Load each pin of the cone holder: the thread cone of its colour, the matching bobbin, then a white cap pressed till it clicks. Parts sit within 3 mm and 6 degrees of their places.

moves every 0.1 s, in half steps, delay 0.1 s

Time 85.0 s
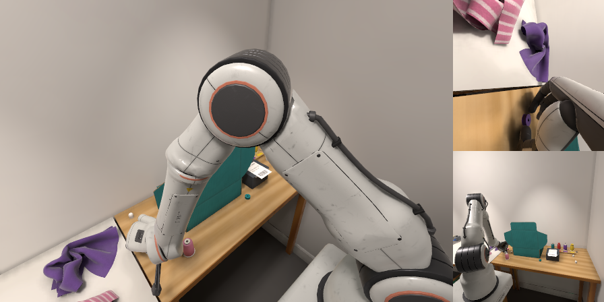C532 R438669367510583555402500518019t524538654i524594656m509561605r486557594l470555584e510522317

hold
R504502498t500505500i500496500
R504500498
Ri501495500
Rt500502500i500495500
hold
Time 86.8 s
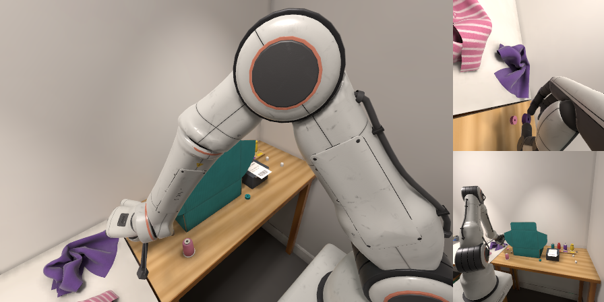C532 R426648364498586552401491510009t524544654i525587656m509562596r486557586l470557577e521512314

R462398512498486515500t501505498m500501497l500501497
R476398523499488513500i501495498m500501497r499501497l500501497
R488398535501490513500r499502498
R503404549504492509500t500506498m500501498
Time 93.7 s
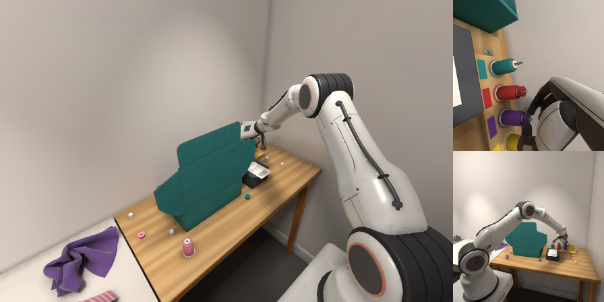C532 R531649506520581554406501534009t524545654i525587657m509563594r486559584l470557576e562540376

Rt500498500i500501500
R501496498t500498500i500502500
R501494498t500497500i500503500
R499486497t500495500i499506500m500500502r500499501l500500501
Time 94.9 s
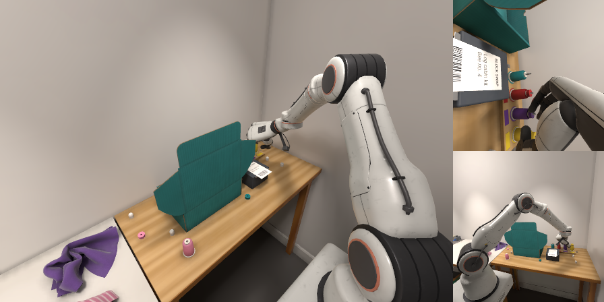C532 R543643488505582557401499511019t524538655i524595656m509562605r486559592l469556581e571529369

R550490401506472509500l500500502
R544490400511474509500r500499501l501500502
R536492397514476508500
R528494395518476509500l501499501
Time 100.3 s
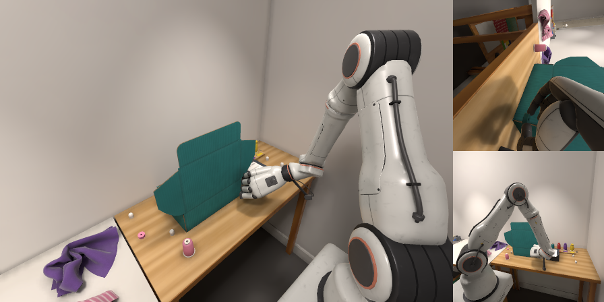C532 R525654421456564563418500442009t524544654i525586656m509561597r486557587l470556578e575518359

R533430443500466500500t500505498i501495498m500500496r500501496l500501497
R535440440499464502500m500500496r500501496l500501497
R536450438497464501500t501506498i501494498m500501497
R536460438498464499500m500501497r499502498l500501498
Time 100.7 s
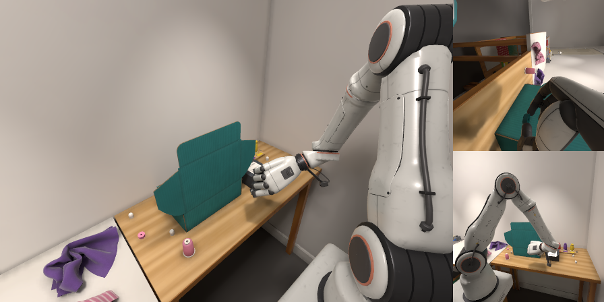C532 R531640408442564550435500424008t524544654i525586656m509561592r486558582l470558574e578510348

R535464437500464500500m500502498r499502498
R535470437499462502500m500502498l500501499
R533476440497464501500r500502498
R532484442498464499500
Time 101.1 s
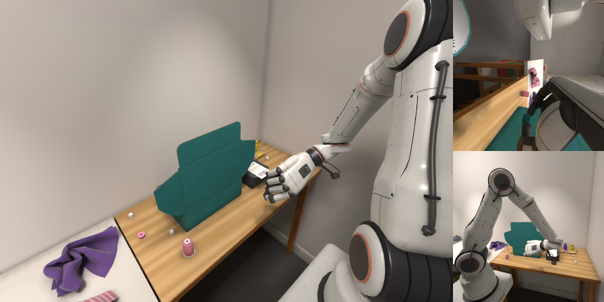C532 R539633394430564533457501410009t525544654i525585657m509564589r486560580l469559573e581507343

R529490445498466499500
R523498455498470499500
R518504467498476499500
R510508480498482499500
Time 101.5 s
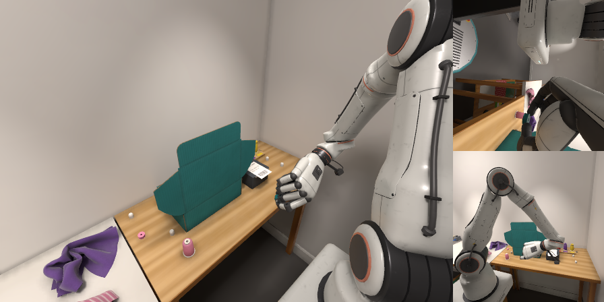C532 R544631383425564517479500402009t525544654i525585657m509564589r486561580l469559572e581506342

R505510489500488500500t500506498i501495498
Rt500505498i501496498
R499502497t500503499i501497499m500500501r500500501
R500500500498500499500i500497499m500499503r500499502l501499502
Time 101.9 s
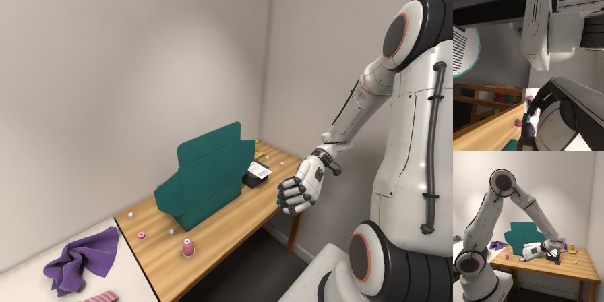C532 R545633380424564511486500401010t524544654i525586657m509564589r486561580l469559572e581508344

Rm500499504r500499503l501499503
Rm500499504r500499503
B501500500
B508498500
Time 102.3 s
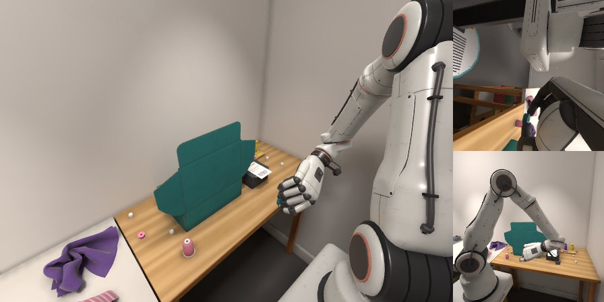C532 R545633381424564511486500401009t524544655i525586657m509563594r486560583l469558575e581508344

B520493501
B535488501
Rl500500501 B546484501
B553482501
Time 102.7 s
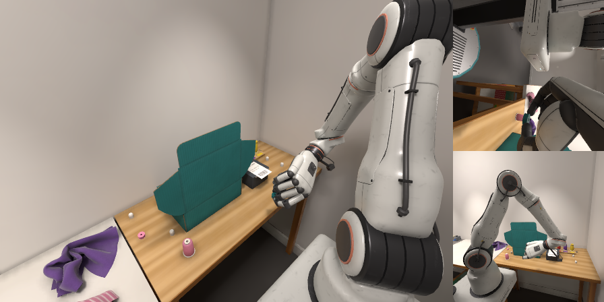C532 R541633391424564511486500401009t524544655i525586657m509563594r486559584l469558575e578508352

Rm500500501 B554481501
B552482501
B544485501
B534489501
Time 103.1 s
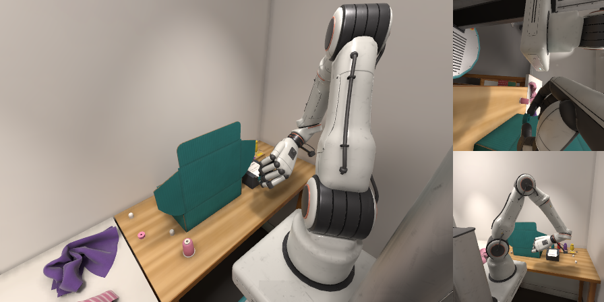C532 R531633416424565510486499401009t524544655i525586657m509563595r486559584l469558576e567508379

B520493501
hold
R501496494502500501500
hold
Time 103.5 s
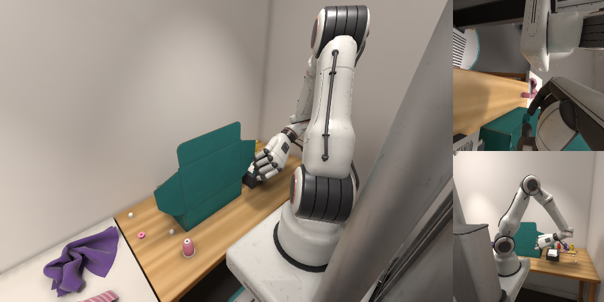C532 R529633420424565510487499401009t524544655i525586657m509563595r486559584l469558576e565508384

hold
hold
hold
hold
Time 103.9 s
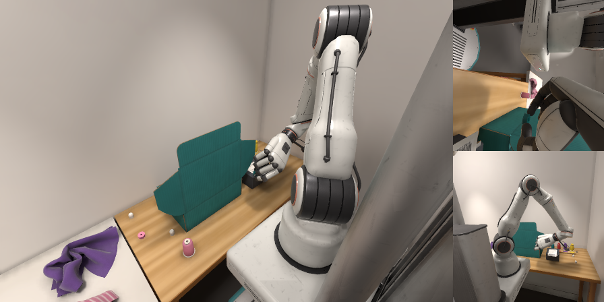C532 R529633420424564510487500401009t524544655i525586657m509563595r486559584l469558576e565508384

R505498508502500501500
R511498521503498502500
R519498538506496501500
R525500554508494503500
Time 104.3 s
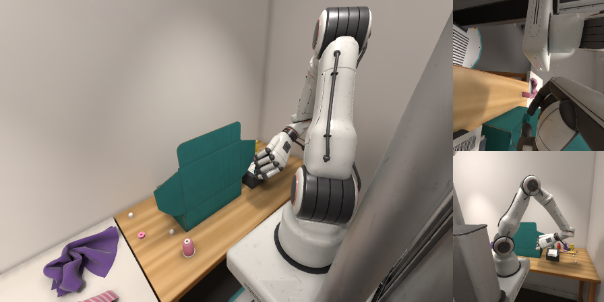C532 R531633425423563511488502401009t524544655i525586657m509563595r486559584l469558576e566509386

R535500572508490505500
R541500585507490507500m500500499
R540504591505490508500t500504498i501496498m500500498r499500499l501500499
R531510595504490509500t500505498i501495498m500501497r499501498l501500498
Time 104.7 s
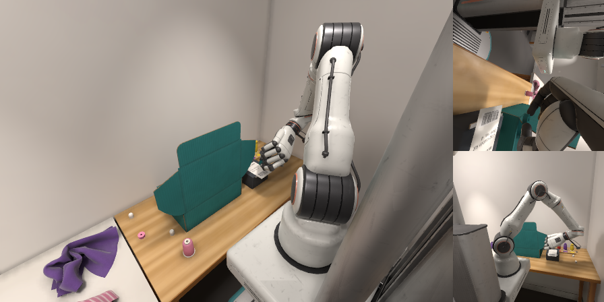C532 R538632440420559508495506400009t524544655i525586657m509563594r486559584l469558576e569515394

R506516596501492506500t500506498m500501497r500501497l500501497
R480518593499496502500i501494498m500501497r500501497
R452516585497498498500t500506498r500501498
R434514579496502495500i501494497m500500498
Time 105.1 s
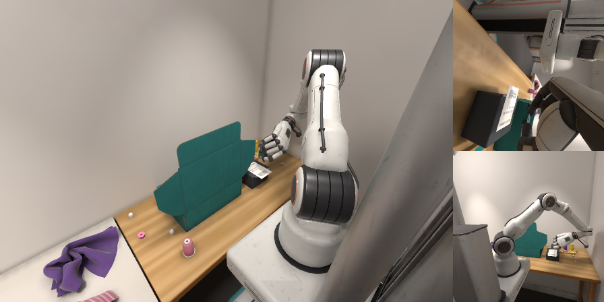C532 R538636460418557501501504400009t524544654i525585657m509564590r486560580l469559573e571531409

R419510570497504493500l501500499
R413506561500506493500
R406500552500508493500
R409498544499508494500
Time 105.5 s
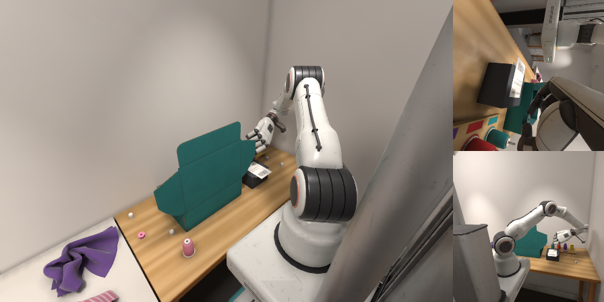C532 R522638475421561500500501400009t524544654i525585657m509564589r486561580l469559572e563543417

R418498534499506494500
R433500524500506496500
R459506512
R483514504
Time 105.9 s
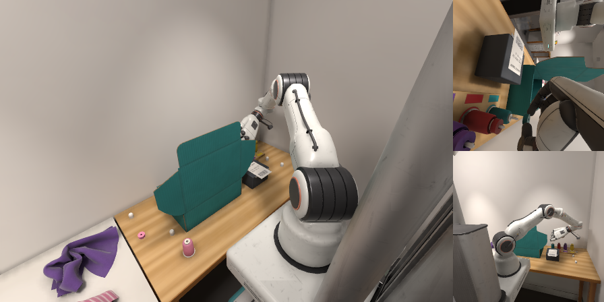C532 R505639482424565502497500400009t524544654i525585657m509564589r486561580l469559572e554549421

R496510500
Rt501505499i501496499r500501499
Rt500503499i500498499m500500502r500500501l500500501
Rm500499503r500499502l501499502
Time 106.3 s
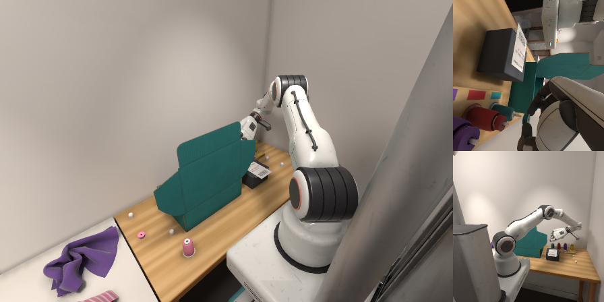C532 R505641482423564503496500400009t524544655i525585657m509564589r486561580l469559572e554550421

Rm500499504r500499503l501499503
R497500493m500499503r500499503
R493502489
R493504489
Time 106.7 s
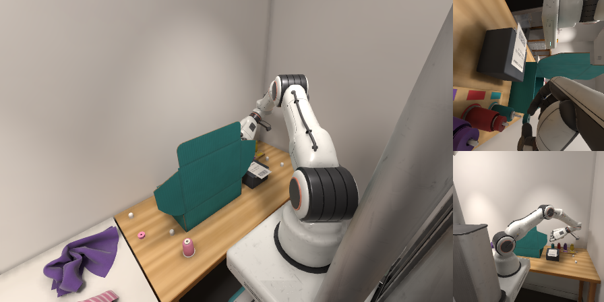C532 R504641482423564503496500400009t524544654i525586657m509562593r486560583l469558575e554550421

R496508491
R499512494
R500516496
R499520497
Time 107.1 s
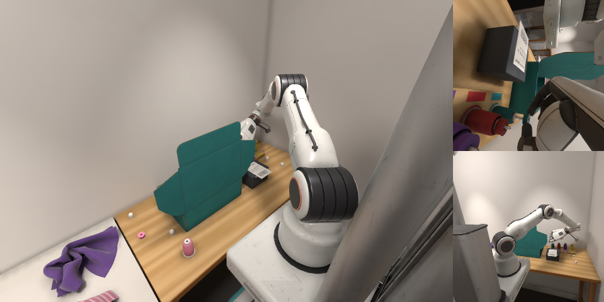C532 R503644480423564503496500400009t524544654i525586657m509562594r486560584l469558575e553549421

R499520497
R499520497
R501516498
R501508498t501503499m500500501l501500501
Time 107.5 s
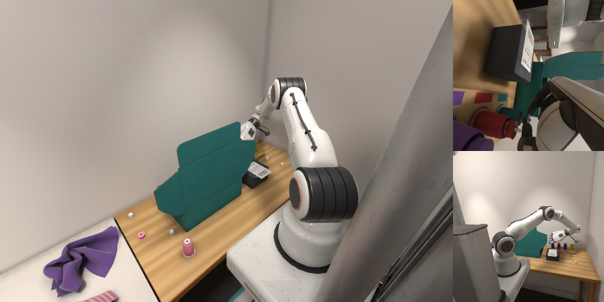C532 R503648480423564503496500400009t524544654i525586657m509562594r486560584l469558575e553552422

hold
R499498497
hold
Rt500502499
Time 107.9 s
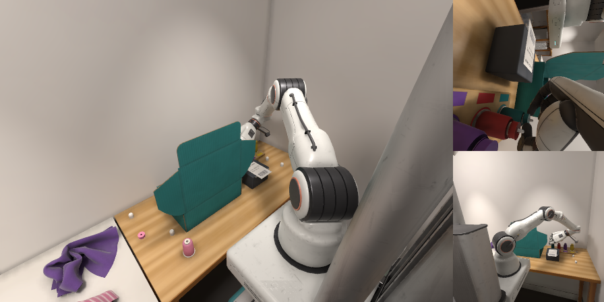C532 R503649480423564503496500400009t524544654i525586657m509562595r486560584l470558576e553553422

R499496497t500501500i500499500
Rt500499500i500501500
Rt500499500i500502500
R501496498t500498500i500502500
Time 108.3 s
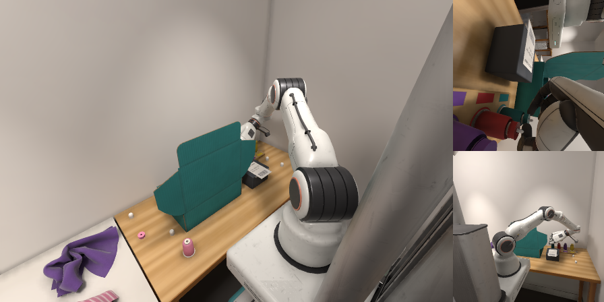C532 R503649480423564503496500400011t524543655i525587657m509562595r486560584l470558576e553553422

Rt500497500i500502500
R501494498t500494500i499507500m500500502r500499501l500499501
R499486497t500496500i499506499m500499506r500499503l500499502
R499478494t500499500m500499508r499501505l500499502
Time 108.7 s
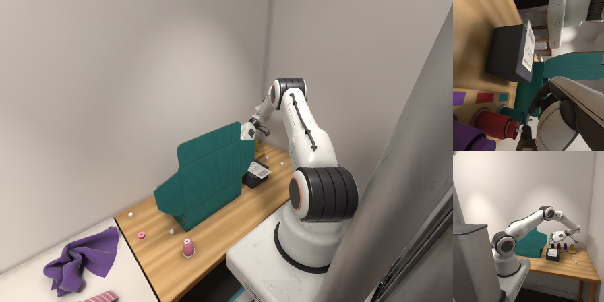C532 R503648481423564503496500400018t524539655i524593657m509562596r486559585l469557577e553552422

R490470482499502497500m500500507r499501505l500500502
R478466463499504494500r500500503l500500502
R463464442500504493500m500500502r500500502l500500502
R454466426498504492500r500499502l501500502
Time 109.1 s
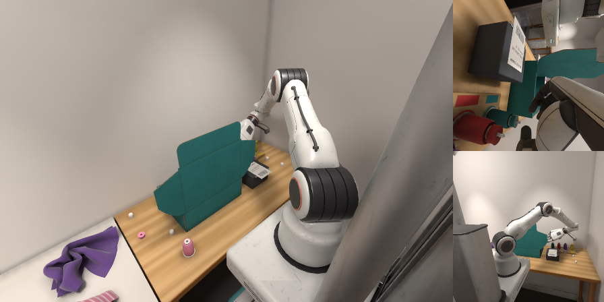C532 R500642476425566505494500400019t524538655i524595656m509562604r486559590l469557580e552545419

R445468418496506491500m500500501r500499502l501500502
R438470414496506491500l501500502
R435472412498504492500r500499502l500500502
R434474414497504493500l500500502
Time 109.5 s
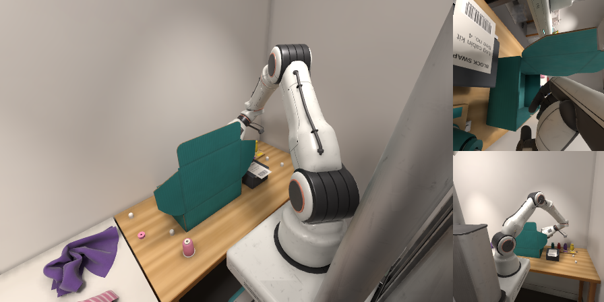C532 R488636458430571508489500401019t524539655i524595656m509561605r486558592l469556582e546527407

R430476419495504492500r500499501l501499502
R429480421495504492500
R425482420495506492500
R421484422497506493500
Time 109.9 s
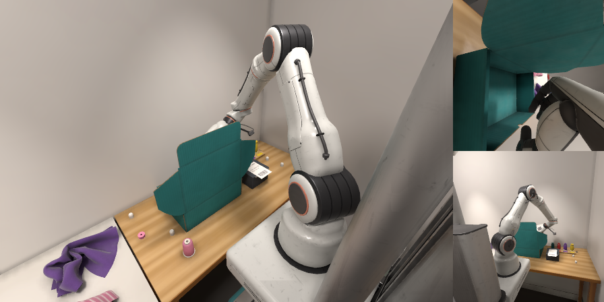C532 R473632441435576510484499401019t524539655i524595656m509561605r486557594l470556585e540516394

R419486426498504492500
R419488430497504493500
R415492433497506493500
R413494436497506493500
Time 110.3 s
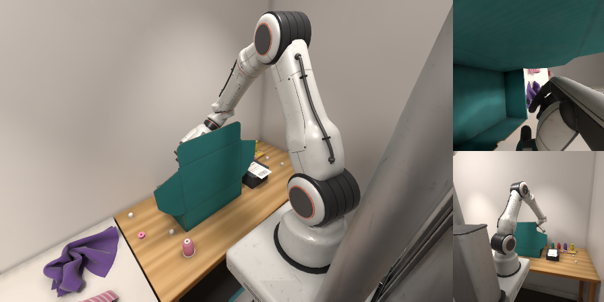C532 R453630424442581512479499402019t524539655i524595656m509561605r486557594l470555585e532509381

R409496438497506493500
R408502443497506493500
R406508443497506493500
R405512448497504493500
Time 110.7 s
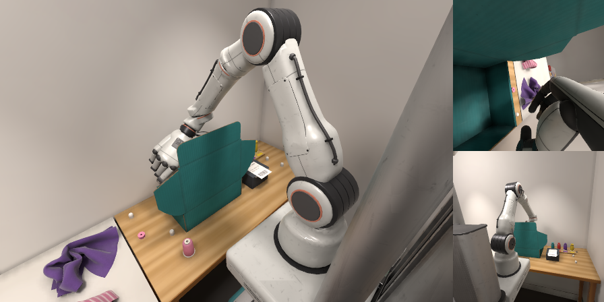C532 R434631412448585513474500403019t524539655i524595656m509561605r486557594l470555585e524509376

R406518451499506494500
R405526455498506496500
R408536459498506496500
R413548465499506494500
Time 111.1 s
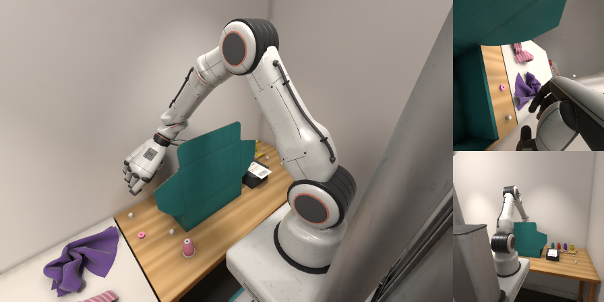C532 R414637402454588514470500405019t524539655i524595656m509562605r486557594l470555585e512515375

R426564471499506494500
R443574478498504496500
R464574487
R480564495499502502500
